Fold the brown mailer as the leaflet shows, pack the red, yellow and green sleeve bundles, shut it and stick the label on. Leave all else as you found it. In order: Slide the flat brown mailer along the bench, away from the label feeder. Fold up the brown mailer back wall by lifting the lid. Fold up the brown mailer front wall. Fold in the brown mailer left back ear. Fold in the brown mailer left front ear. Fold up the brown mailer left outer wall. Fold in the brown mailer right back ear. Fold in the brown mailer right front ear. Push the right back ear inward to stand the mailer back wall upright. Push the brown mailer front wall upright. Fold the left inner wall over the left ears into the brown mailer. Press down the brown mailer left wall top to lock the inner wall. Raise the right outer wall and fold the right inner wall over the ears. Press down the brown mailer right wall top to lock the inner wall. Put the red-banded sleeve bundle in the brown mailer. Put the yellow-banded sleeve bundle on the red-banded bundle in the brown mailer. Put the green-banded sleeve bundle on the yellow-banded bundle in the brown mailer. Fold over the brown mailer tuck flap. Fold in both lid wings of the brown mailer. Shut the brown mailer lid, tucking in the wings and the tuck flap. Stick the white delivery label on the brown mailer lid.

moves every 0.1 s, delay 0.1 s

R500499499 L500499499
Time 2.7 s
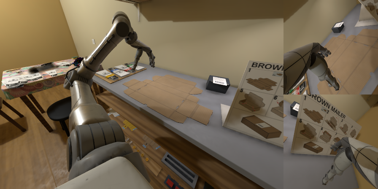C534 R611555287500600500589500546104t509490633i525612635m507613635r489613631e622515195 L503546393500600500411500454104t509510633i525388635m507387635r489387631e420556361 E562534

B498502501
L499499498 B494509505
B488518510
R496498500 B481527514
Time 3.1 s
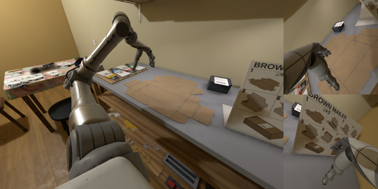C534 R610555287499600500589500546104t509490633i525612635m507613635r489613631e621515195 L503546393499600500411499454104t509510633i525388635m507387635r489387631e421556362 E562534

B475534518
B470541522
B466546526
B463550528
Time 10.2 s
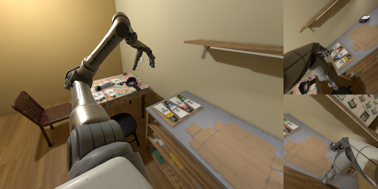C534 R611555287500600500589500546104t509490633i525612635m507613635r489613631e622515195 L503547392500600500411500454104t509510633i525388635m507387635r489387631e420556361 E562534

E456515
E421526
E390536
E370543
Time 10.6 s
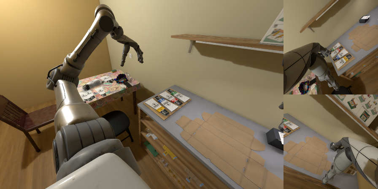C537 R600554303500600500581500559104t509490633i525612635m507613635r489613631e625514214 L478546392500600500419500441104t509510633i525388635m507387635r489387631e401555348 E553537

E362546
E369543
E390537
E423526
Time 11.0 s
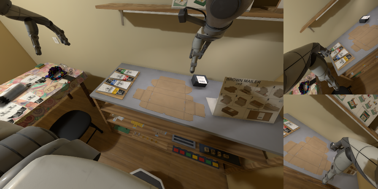C548 R544550349500600500536500593104t509490633i525612635m507613635r489613631e613510287 L393542357500600500464500407104t509510633i525388635m507387635r489387631e351551279 E521548

hold
hold
hold
hold
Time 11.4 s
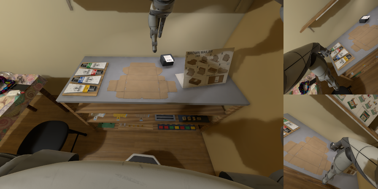C553 R511548358500600500511500599104t509490633i525612635m507613635r489613631e594508316 L364540327500600500489500401104t509510633i525388635m507387635r489387631e344549240 E505553

hold
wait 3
L501501500500499500500
L500505503500498499500
Re499502501 L499511506499497498500e500507505
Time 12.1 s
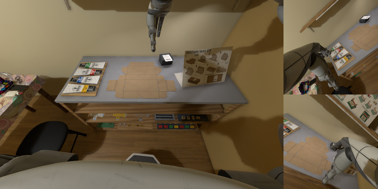C553 R510548358500600500510500600104t509490633i525612635m507613635r489613631e593508317 L363541326500600500491500400104t509510633i525388635m507387635r489387631e344550239 E505553

L499516510498496497500e500512509
L500521514498496496500e501513512
L501526518498495496500e501515512
L504530521498494496500e502518515
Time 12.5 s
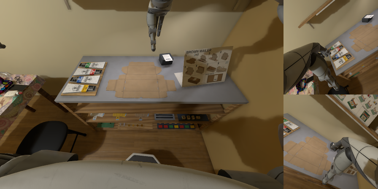C553 R510548358500600500510500600104t509490633i525612635m507613635r489613631e593508317 L362548331505600497496497400104t509510633i525388635m507387635r489387631e344554243 E505553

L507536523497493496500e502521517
R501497499 L511537527497494496500e504522522
L516542530497495496500e505524523
L522543533497495496500e507523527
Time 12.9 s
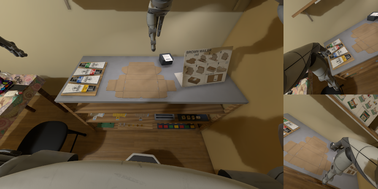C553 R510548358500600500510500600104t509490633i525612635m507613635r489613631e593508317 L365562341512599492505492400104t509510633i525388635m507387635r489387631e345562250 E505553

L528546534497495497500e509524530
L535544535497497498500e511523534
L542542535498498499500e513521536
L547541534499499500500e516521538
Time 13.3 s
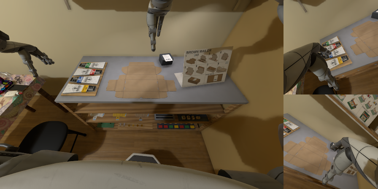C553 R510548358500600500510500600104t509490633i525612635m507613635r489613631e593508316 L377582356517598487510485402104t509510633i525388635m507387635r489387631e349571263 E505553

L552538532499501501500e517517538
L555534529500502502500e518513538
L556530526501502503500e519510538
L557527522501503503500e520508537
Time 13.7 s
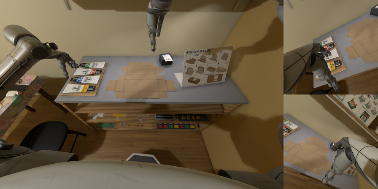C553 R510548358500600500510500600104t509490633i525612635m507613635r489613631e593508316 L401601372514598484510482402104t509510633i525388635m507387635r489387631e358578283 E505553

L556523518502504503500e521505535
L552519515502505504500e520502532
L548517511503505504500e519500529
L543514508503504504500e517499526
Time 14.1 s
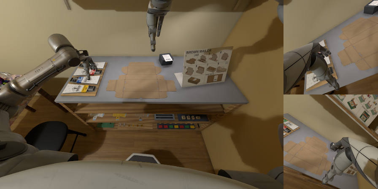C553 R510548357500600500510500600104t509490633i525612635m507613635r489613631e593508316 L421610379508598484506484401104t509510633i525388635m507387635r489387631e364579294 E505553

L537510506503504503500e516498523
L531508504503504503500e513498518
L524506502502503502500e511498514
L517504500502502501500e509500510
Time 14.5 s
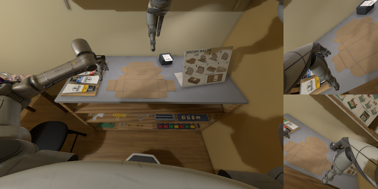C553 R510548357500600500510500600104t509490633i525612635m507613635r489613631e593508316 L436615382502599488500488401104t509510633i525388635m507387635r489387631e370577303 E505553

L511502500501502501500e506499507
hold
hold
hold
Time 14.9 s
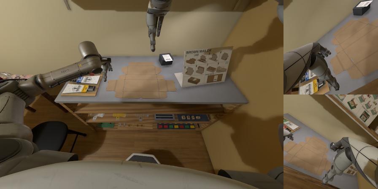C553 R510548357500600500510500600104t509490633i525612635m507613635r489613631e593508316 L441617383500599489498489401104t509510633i525388635m507387635r489387631e373577306 E505553

hold
L501498498
L502497497
hold
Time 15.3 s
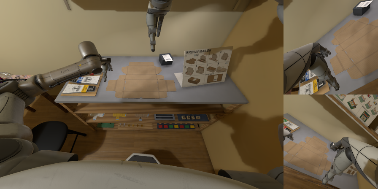C553 R510548357500600500510500600104t509490633i525612635m507613635r489613631e593508316 L441617383500599489498489401104t509510633i525388635m507387635r489387631e373577306 E505553

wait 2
R500500498500500501500
R497503496498500503500
R493507494496500507500e503506501
R489510491494501512500e505509501
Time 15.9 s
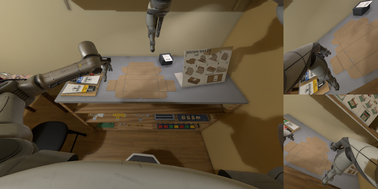C553 R509549357498600499510502599104t509490633i525612635m507613635r489613631e593509317 L441616383500599489498489401104t509510633i525388635m507387635r489387631e373577306 E505553

R484513487491502517500e508517503
R479514483487503522500e509522504
R475513479483505526500e511524503
R471510476479508530500e513529503
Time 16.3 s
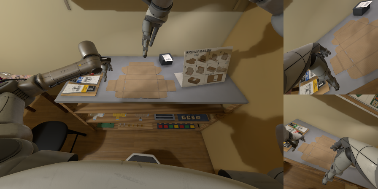C553 R501554352475596486510517598104t509490633i525612635m507613635r489613631e596514317 L441616383500599489498489401104t509510633i525388635m507387635r489387631e373577306 E505553

R469504474475511534500e515533502
R469494475470514538500e517536500
R469484479465518540500e514538500
R470474486459521541500e511538500
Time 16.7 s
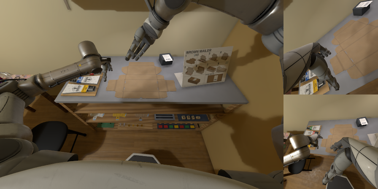C553 R485554341431563465507555583104t509490633i525612635m507613635r489613631e602526318 L441616383500599489498489401104t509510633i525388635m507387635r489387631e373577306 E505553

R471466495454524541500e506537501
R474461506448526539500e503534502
R480460516443525538500e498534504
R488464527439525538500e497536502
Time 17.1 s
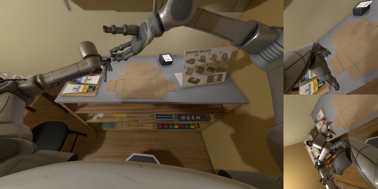C553 R471538340403490479483593532104t509490633i525612635m507613635r489613631e604539318 L441616383500599489498489401104t509510633i525388635m507387635r489387631e372577306 E505553

R499470538435524539500e495536502
R510477548432523540500e494538501
R523486558433522541500
R535495564437522543500
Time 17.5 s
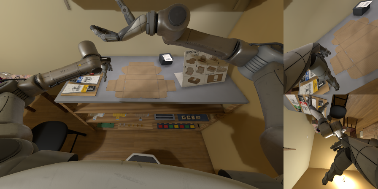C553 R470523359427449546433565465104t509490633i525612635m507613635r489613631e603551319 L441616383500599489498489401104t509510633i525388635m507387635r489387631e372576306 E505553

R546509566440524544500
R553525564442525543500
R556543557445525541500
R557558547447526540500
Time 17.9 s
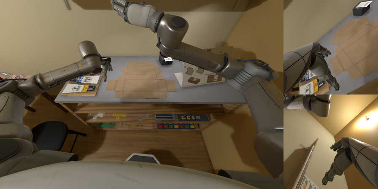C553 R490528389477488596406476474104t509490633i525612635m506613635r489613631e602566317 L441616383500599489498489401104t509510633i525388635m507387635r489387631e372577306 E505553

R555569534449527537500e493539490
R554575522453528533500e495533489
R555576511457529527500e497531487
R556574500460528521500e498530486
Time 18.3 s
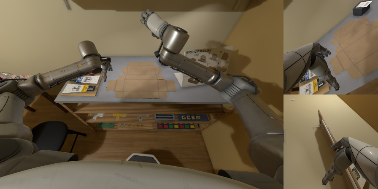C553 R518563406503561579443436552104t509490633i525612635m506613635r489613631e600585311 L441616383500599489498489401104t509510633i525388635m507387635r489387631e372576306 E505553

R555571490463526515500e499528485
R552565482466522511500e500525485
R546557476469519508500e500522486
R540550472472515506500e500519487
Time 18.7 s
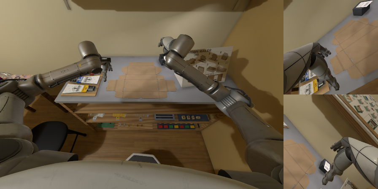C553 R538591401506591540477462589104t509490633i525612635m506613635r489613631e601594305 L441616383500599489498489401104t509510633i525388635m507387635r489387631e372577306 E505553

R533542471475512504500e500516488
R526534472479509503500e499513491
R519525475483507502500e499510493
R514518480487505501500e499506496
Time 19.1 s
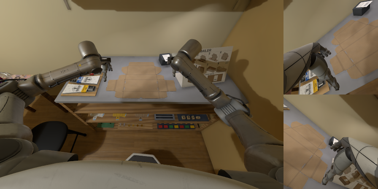C553 R552611388502600504497496600104t509490633i525612635m506613635r489613631e602602299 L441616383500599489498489401104t509510633i525388635m507387635r489387631e372577306 E505553

R509511487491503501500e499503498
R505505493495501500500e498501500
Re498499501
hold
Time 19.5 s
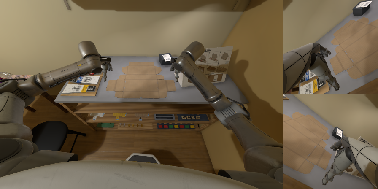C553 R556616381500599490501510599104t509490633i525612635m506613635r489613631e602605297 L441616383500599489498489401104t509510633i525388635m507387635r489387631e372577306 E505553

hold
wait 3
R501499498
hold
R501498498
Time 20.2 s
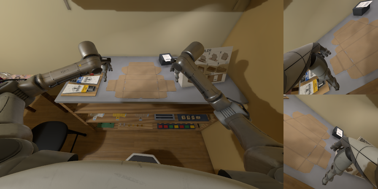C553 R556617381500599490501510599104t509490633i525612635m506613635r489613631e602605297 L441616383500599489498489401104t509510633i525388635m507387635r489387631e372577306 E505553

hold
hold
R502511508 L498511508
R505523518 L496523518
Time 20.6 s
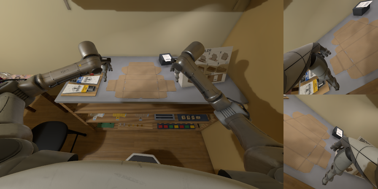C553 R556617381500599490501510599104t509490633i525612635m506613635r489613631e602605297 L441617383500599489498489401104t509510633i525388635m507387635r489387631e372577306 E505553

R506533525 L495532525
R507537528 L494536528
R508538529 L493538529
R508537529 L493537529
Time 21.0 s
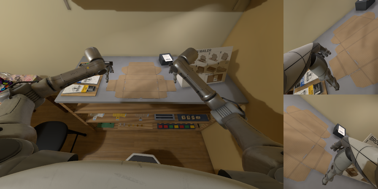C553 R559631392500599489501511599104t509490633i525612635m506613635r489613631e599606298 L439631394500599488498488401104t509510633i525388635m507387635r489387631e377582308 E505553

R507538529 L494537529
R507537528 L494536528
R506531524 L495532524
R505524518 L496524518
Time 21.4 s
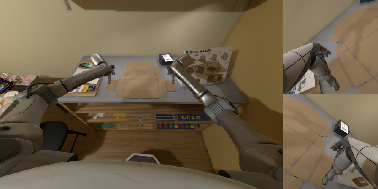C553 R562647405500599488501512599104t509490633i525612635m506613635r489613631e592605302 L436647407500599488498488401104t509510633i525388635m507387635r489387631e386589312 E505553

R503513509 L498512509e510503506
R502503502 L500502502
hold
hold
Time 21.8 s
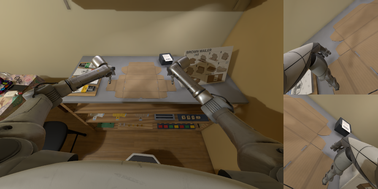C553 R563652409500599489501511599104t509490633i525612635m506613635r489613631e589604304 L435652411500599489498489401104t509510633i525388635m507387635r489387631e390590314 E505553

R500510497 L501510497
R500520496 L501520496
R501520495 L501520496
R501514496 L501513496
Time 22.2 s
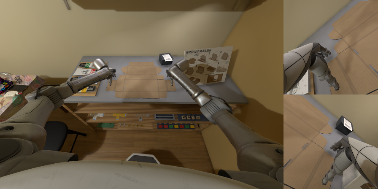C553 R563658408500599489501511599104t509490633i525612635m506613635r489613631e588606303 L435658410500599489498489401104t509510633i525388635m507387635r489387631e390593313 E505553

R501509496 L500509496
R500506494 L500506494
R500503485 L501502485
R500502474e514511484 L501501474
